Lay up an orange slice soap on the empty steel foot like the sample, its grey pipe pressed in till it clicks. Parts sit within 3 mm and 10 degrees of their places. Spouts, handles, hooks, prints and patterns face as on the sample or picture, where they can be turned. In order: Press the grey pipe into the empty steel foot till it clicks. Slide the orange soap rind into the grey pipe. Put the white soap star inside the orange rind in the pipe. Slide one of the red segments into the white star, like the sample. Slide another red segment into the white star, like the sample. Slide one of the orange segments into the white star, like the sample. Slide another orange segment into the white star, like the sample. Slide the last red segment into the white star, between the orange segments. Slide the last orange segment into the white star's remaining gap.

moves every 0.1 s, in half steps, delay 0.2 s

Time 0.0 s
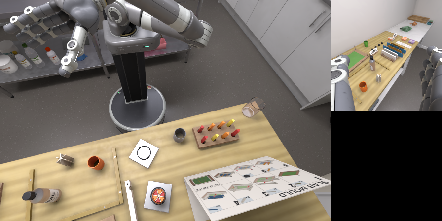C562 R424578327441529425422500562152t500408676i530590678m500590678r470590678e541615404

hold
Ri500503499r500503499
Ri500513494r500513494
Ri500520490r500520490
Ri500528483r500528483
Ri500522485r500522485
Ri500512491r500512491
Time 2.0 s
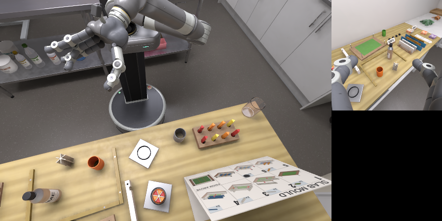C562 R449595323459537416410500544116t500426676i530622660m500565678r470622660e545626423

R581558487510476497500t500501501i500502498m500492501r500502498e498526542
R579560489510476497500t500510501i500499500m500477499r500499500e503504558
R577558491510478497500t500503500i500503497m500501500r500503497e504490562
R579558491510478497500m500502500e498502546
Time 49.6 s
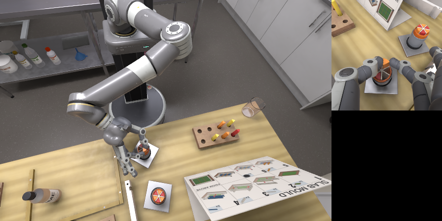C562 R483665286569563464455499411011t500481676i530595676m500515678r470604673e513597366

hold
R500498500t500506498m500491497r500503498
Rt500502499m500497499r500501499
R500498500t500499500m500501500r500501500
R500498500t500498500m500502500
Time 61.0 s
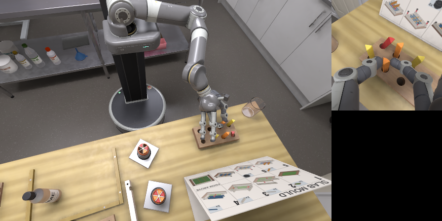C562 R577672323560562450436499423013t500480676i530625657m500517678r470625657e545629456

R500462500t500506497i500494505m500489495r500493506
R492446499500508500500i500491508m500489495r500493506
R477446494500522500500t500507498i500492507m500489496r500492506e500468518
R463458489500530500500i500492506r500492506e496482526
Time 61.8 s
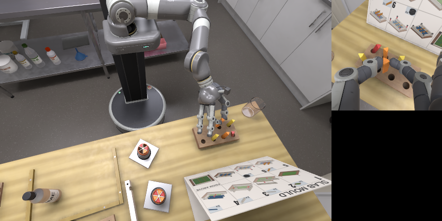C562 R567659320547562437420500441011t500481675i530609669m500515678r470611668e545621462

R432490478500536502500r500492505
R432488478498536502500e500494500
R432488476498536500500e500502500
R434486476500538500500e503496494
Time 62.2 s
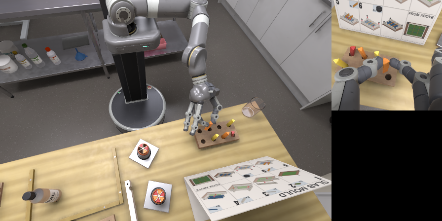C562 R553656315530563428408500462011t500481675i530603673m500515678r470603673e545619463

R434486476500538500500e503490488
R434490476500536502500e505494484
R432488476500536502500
R432490476500536500500
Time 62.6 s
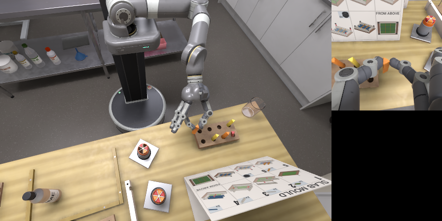C562 R536653309506562422400500492011t500481675i530603673m500515678r470600675e546617460

R436486476498536500500
R431488474500538502500
R431488474500538502500e506518453
R433488474500536500500e503526447
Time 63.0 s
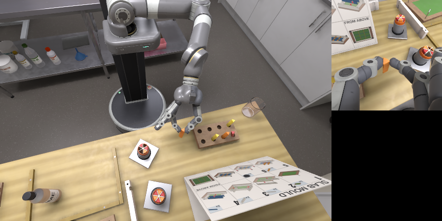C562 R520651304484562423402500520011t500481675i530603673m500515678r470600675e547617453

R434488476500536500500e503520447
R432488476500536500500e501518440
R431488474500536500500e500514438
R431488472500536500500e498508432
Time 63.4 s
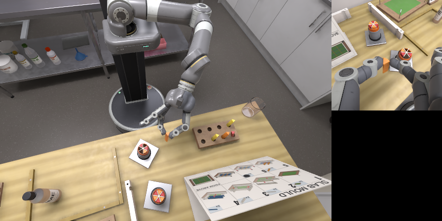C562 R507648299466562430410500543011t500481675i530603673m500515678r470600675e548620444

R431488472500536500500
R435490474500536502500
R440498477500536502500
R454504482498530500500
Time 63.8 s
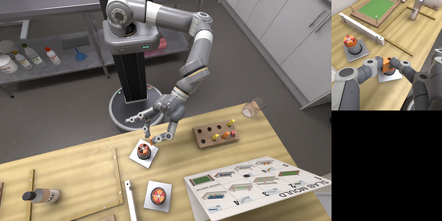C562 R489645293446563444428500569011t500481675i530603673m500515678r470600675e546623425

R473514488498522500500
R488514495500514500500
R498508498
R500502500
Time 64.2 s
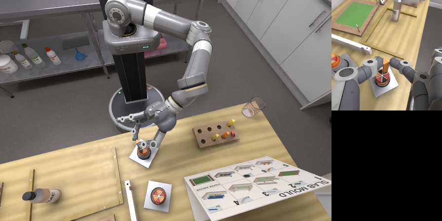C562 R481646290436562455442500582011t500481675i530603673m500515678r470599675e544625416

hold
hold
R502510500500500502500
R504518500502502504500
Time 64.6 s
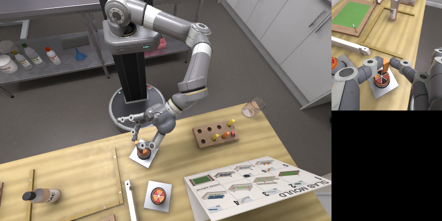C562 R480647290435562457445500583011t500481675i530603673m500515678r470599675e544626415

R506520499
R506516499
R502520502
R500526502
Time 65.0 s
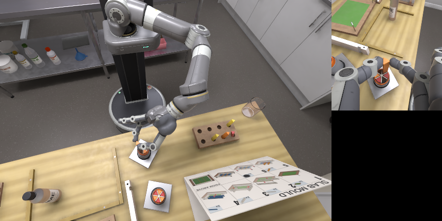C562 R481651290433561458445498584011t500481675i530603673m500515678r470599675e544628415

R500540500
R500550498e496522504
R500552498e498510504
R500542500500502500500e498508504
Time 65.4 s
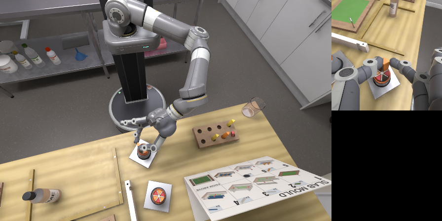C562 R481657290433561458445498584011t500481675i530603673m500515678r470599675e543632415

R498524502e498508502
Re500502502
hold
hold
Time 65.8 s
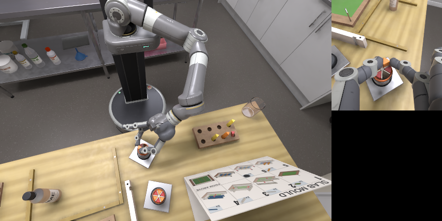C562 R481666290433561458446498584011t500481675i530603673m500515678r470599675e543634416

hold
hold
Rt500503499i500503499m500494498
R500498500t500499500i500501500m500499500
Rt500498500m500501500
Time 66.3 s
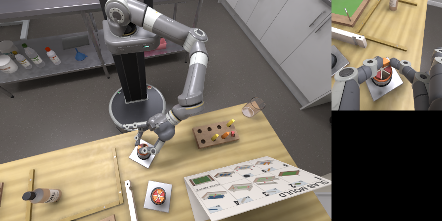C562 R481666290433561458446498584011t500481675i530603673m500516678r470599675e543634416

Rt500497500m500503500
R500496500t500497500m500504500
R500490500t500492500i500506496m500509500r500507496
R506480501498496500500t500489500i500508495m500512500r500514491
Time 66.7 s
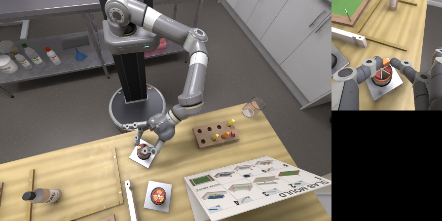C562 R481665290433561458446498584016t500479676i530603674m500518678r470599675e543634416

R516472505498488500500i500515489r500514491
R533480509498478500500i500511492r500513491
R547494512496470500500i500514489m500503500r500513490
R554500515494466501500i500512490r500510492
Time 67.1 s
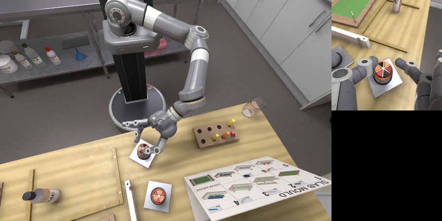C562 R485661291437561452439499579038t500468676i530611668m500529678r470614666e544631421

R556500515494464501500
R556502515496464500500i500508493r500503497
R553502513496464500500i500505496
R553502513496464498500i500505496
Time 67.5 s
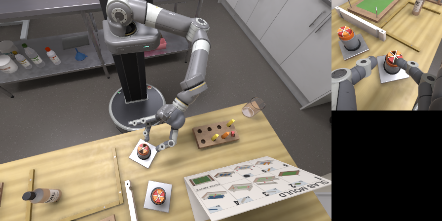C562 R496661293450559436422501562040t500467676i530619662m500531678r470623658e546631433

R553502513496464498500r500504497e503478550
R553502513496464498500e500482544
R553500513496464496500r500503497e497488536
R553502513496464496500i500502498
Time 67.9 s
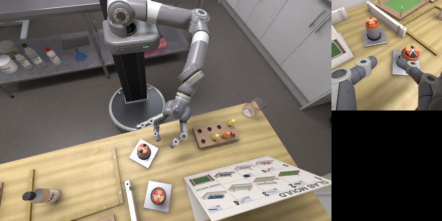C562 R509661296470557423408503538040t500467676i530623658m500531678r470623658e547627445

R551502511496464496500
R553502511496464496500
R553502511498464496500
R555502511498464496500i500503497
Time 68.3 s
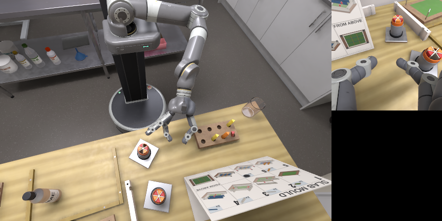C562 R523662299496554416401506509040t500467676i530623659m500531678r470625657e546628453

R553500511498464496500
R555500509498462496500e497520494
R553502509497462494500e501508488
R551502509497464494500
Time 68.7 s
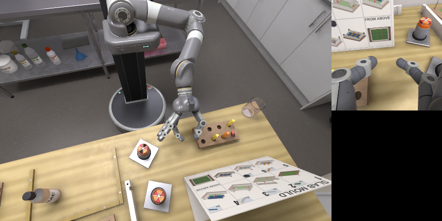C562 R534662301517553417401508485040t500467676i530623659m500531678r470625657e544634455

R553502509498464496500e502504478
R555502509500464496500e508484473
R553502509499464494500
R553502507499462494500
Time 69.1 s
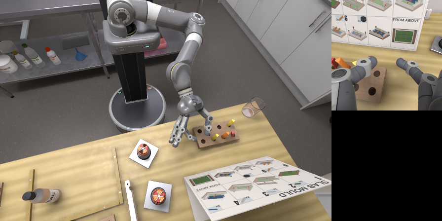C562 R548662304543550425411511456040t500467676i530622659m500531678r470625657e545634450

R553504507501462494500e504496453
R555504507502462496500e508474451
R553502509502464496500
R553502509501464494500
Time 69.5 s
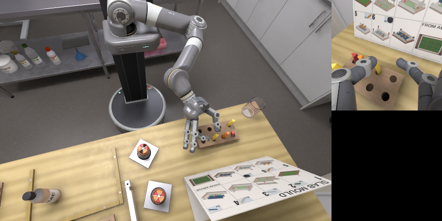C562 R561662306564547440427513433040t500467676i530622659m500531678r470625657e546633442

R555502507501462494500
R555504505502462496500
R553504507504464496500e497488440
R553502507504464496500e497482442
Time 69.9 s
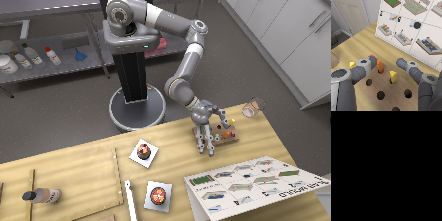C562 R572662308578545457446515417040t500467676i530622659m500531678r470625657e545634434

R553500505504466496500e491502445
R541502504502474498500e490510455
R526502504502480498500e491508469
R514500503
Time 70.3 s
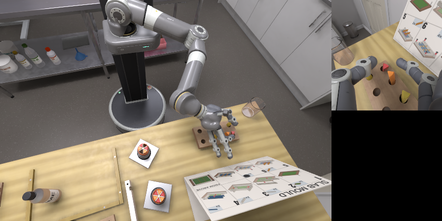C562 R584663310588543481471518406040t500467676i530622659m500531678r470625657e544634420

hold
hold
hold
R498522500t500505500i500502498m500495500e502492498
R498544500500502502500e504482498
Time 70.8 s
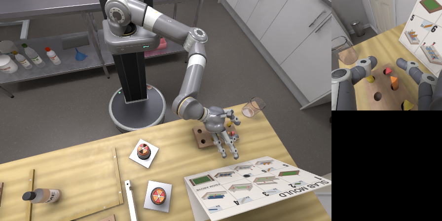C562 R586663310589543485475519405040t500467676i530622659m500531678r470625657e543634417

R500548500m500495500e502492500
R500538500t500505500i500503497m500495500
R500522500t500505500m500495500
Rm500495500
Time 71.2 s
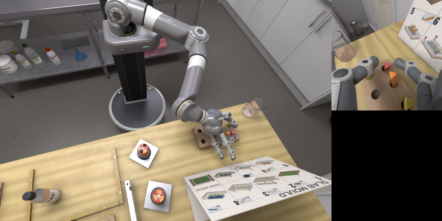C562 R586670310589543485475519405032t500471676i530621660m500526678r470625657e543632417

Rt500504500m500495500
R498500500t500504500m500495500
Rt500504500m500495500
Rt500504500m500495500
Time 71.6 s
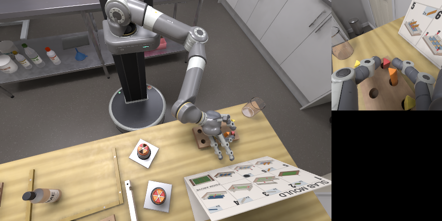C562 R586673310589543485474519405020t500477676i530621660m500520678r470625657e543633417

Rt500504500m500495500
R500494500t500499500m500499500
R500472500t500502499i500503497m500495498r500498502
R500446500500502500500t500505498i500499500m500491496r500493506
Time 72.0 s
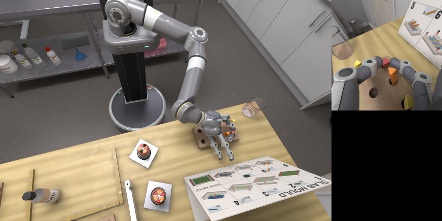C562 R586673310589543485474519405013t500480676i530621660m500516679r470625657e543633417

R498420502500510504500t500508497i500495504m500488495r500493506e512460523
R492404501499520506500i500493505r500492506e516452543
R466416497499528508500i500495504r500492506e515454549
R435440490499534510500i500497502r500492506e510466543
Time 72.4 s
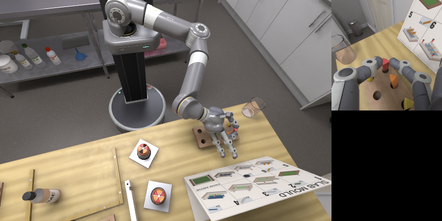C562 R586662310588544482471519406011t500480675i530616664m500515678r470620661e545627420

R412466482499534512500i500499500r500492505e505482530
R402484479501532510500i500499501r500492505e504488518
R398494477501530510500i500496502r500492505e500496504
R396496477501530510500i500494503r500492505e500500502
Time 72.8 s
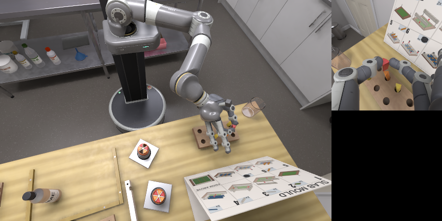C562 R573649308577550462448515416011t500481675i530609670m500515678r470611668e547620429

R398494477501530510500i500496502r500492505e500496498
R398496477503530512500i500495503r500494503e499500492
R397494475505532510500i500494503e499500486
R396496477505532510500e499498484
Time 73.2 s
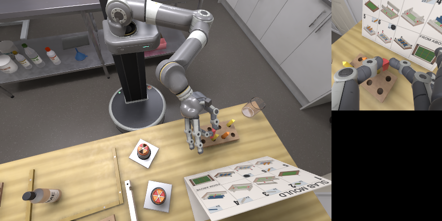C562 R550647303563556446430511430011t500481675i530603672m500515678r470601674e547619429

R396494477503532510500i500497501r500498501e496496478
R398494477505530510500i500497501r500497501e498496476
R399494477505530510500e493496467
R397492475505532510500e493496467
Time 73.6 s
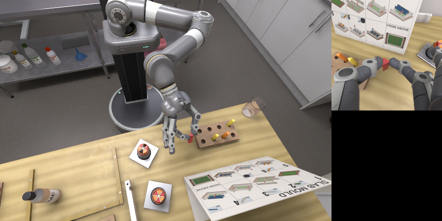C562 R524646297542562434413507452011t500481675i530598675m500515678r470597676e547618424

R397494475507532507500e492500461
R398494477507530507500
R399496475507530507500
R405498477507530507500e488502457
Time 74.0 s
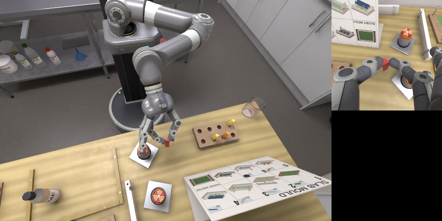C562 R503645292525567430405504470011t500481675i530596676m500515678r470594676e545617418

R430512484505522506500e487516465
R457520490502514504500e492520481
R480516496e495514490
Re500508500
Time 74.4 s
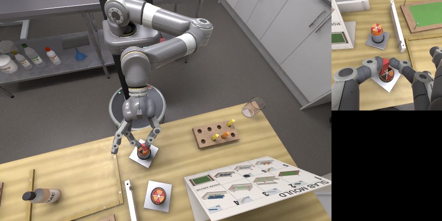C562 R483645287507571430400501490011t500481675i530596676m500515678r470594676e543617408

R500498500
hold
R500502500
R500508500496500500500
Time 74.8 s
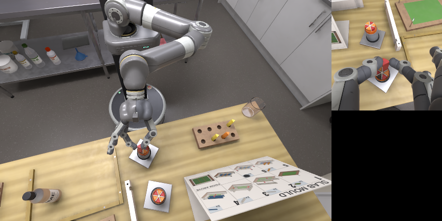C562 R481647287505571430400500493011t500481675i530596676m500515678r470594676e542619407

R500514502492502501500
R500516504494502501500
R502518504
R502520502
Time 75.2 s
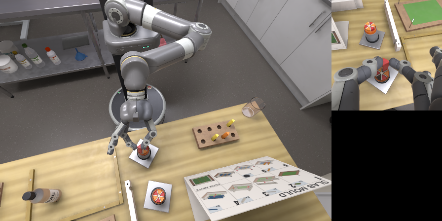C562 R481649287504569428400499494011t500481675i530596676m500515678r470594676e542622408

R500524502
R500538500e497536506
R498552500e495548509
R498554498e497538510
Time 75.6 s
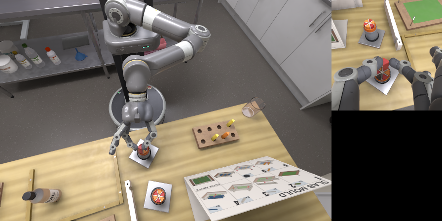C562 R481653287504568427400499494011t500481675i530596676m500515678r470594676e543626410

R500548500e501514510
R500528502500502500500e503502510
hold
R500500500500500500500
